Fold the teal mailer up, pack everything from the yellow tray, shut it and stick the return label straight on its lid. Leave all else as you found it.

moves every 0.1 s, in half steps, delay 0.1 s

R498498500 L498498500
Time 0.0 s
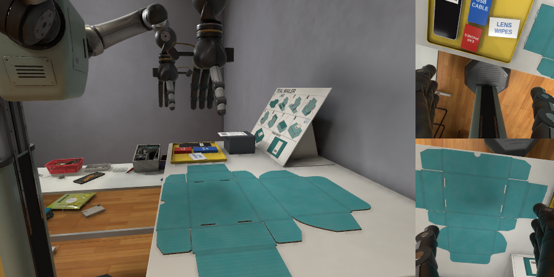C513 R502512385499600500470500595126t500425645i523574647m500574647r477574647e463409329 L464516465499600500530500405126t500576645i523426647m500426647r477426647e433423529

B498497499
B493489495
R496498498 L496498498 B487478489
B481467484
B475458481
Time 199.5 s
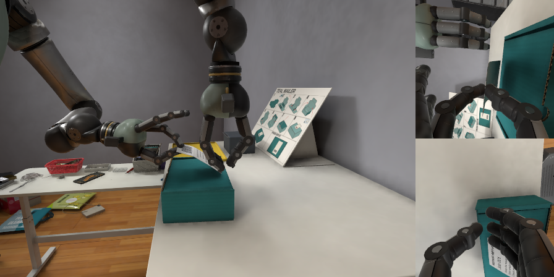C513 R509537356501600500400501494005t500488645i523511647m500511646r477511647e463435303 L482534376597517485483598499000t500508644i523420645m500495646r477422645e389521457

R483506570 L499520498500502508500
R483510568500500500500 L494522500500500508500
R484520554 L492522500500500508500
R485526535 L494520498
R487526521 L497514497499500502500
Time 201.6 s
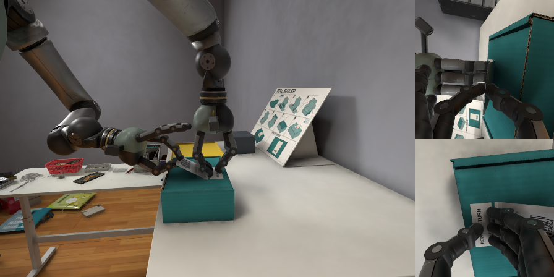C513 R504547376501600500400501494004t500489644i523511646m500511646r477511647e462445322 L481541376596525485474597498000t500510645i523421645m500494646r477422645e389521457

Rt500494503 L492496500500500508500t500505500i500496498m500493500r500495498
L484500497500500515500t500510499i500488493m500489500r500487493
Rt500493503 L478500497500500519500t500511498i500483489m500490500r500486492
Ri500499500 L476500497500500519500t500508498i500484489r500487491
L472500496499500518500i500488491r500488491e502496507
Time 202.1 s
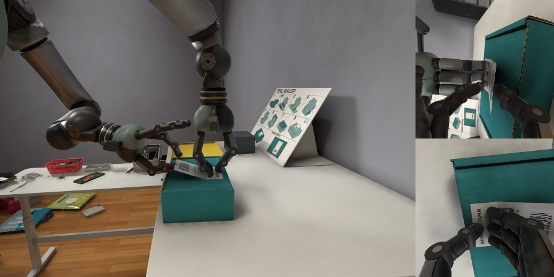C513 R504547376500600500400500494003t500489644i523511647m500511646r477511647e462444322 L480541376593533485466594498020t500523646i523411639m500485646r477412640e389521457

Rt500491504 L474502496499502516500t500499497i500493494r500491493
L474500496498502512500t500497497i500496496
Rt500490504 L477498499500500508500t500495499r500496497
Rt500489504m500501501r500501501 L490498499t500495501
Ri500501501 Li500499499r500498498
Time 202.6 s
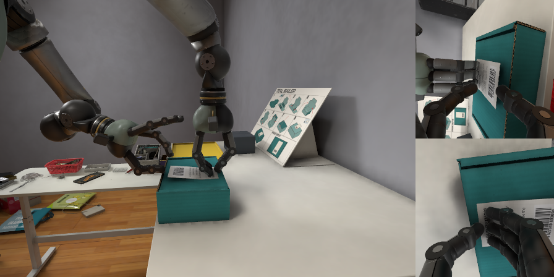C513 R504547376500600500400500494002t500490644i523510646m500510646r477510646e462445322 L474542375589543484456590497024t500525643i523399630m500482646r477400631e388520459

Rt500488504
Rt500488505r500502501
Rt500487505i500502502
hold
Rt500486505m500502501r500503501 L502500499r500500501
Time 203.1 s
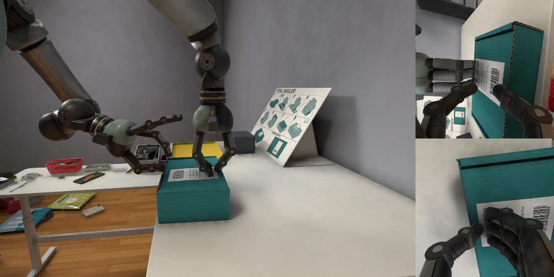C513 R503547376500600500400500494003t500490644i523510646m500510646r477510646e461445322 L474541375588544484455589497020t500520645i523398629m500482646r477398629e388520458

Ri500503502 L504502499
Rt500486505 Lr500500501
Rt500485505m500502502
Ri500504502m500503502
Rt500484505r500503501 Lr500499499
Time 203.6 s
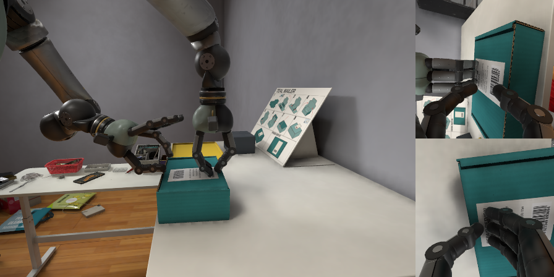C513 R503547376500600500400500494003t500489644i523509646m500510646r477510646e461445323 L474542375588544484455589497020t500520645i523398629m500482646r477398630e388520458

R500520494 L498492506500506500500
Ri500505502 L491482516500518500500
R497508495 L485472541500522500500t500504500m500495500
R490486497i500506502 L488466572499516502500t500507500m500492500
R478478497m500504501r500499500 L497466591499512502500t500510500m500489500e474388620
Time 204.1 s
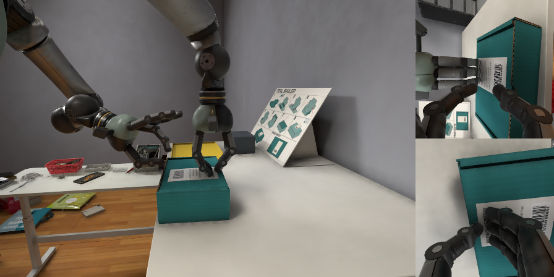C513 R503547376500600500400500494005t500488645i523510647m500510647r477512647e462444322 L472538380587544476455589502021t500521645i523398629m500482646r477399631e386513471

R464484495t500496500i500500499m500500499 L506472598500512500500t500512500m500489500e472374611
R464502495t500508497i500497498m500498498 L512484596500512500500t500512500m500488500
R478518495t500511497m500498499 L525494597500512500500t500511500m500490500
R493522496t500510497 L531502597500512500500
R499518498i500499500 L536506601500512500500
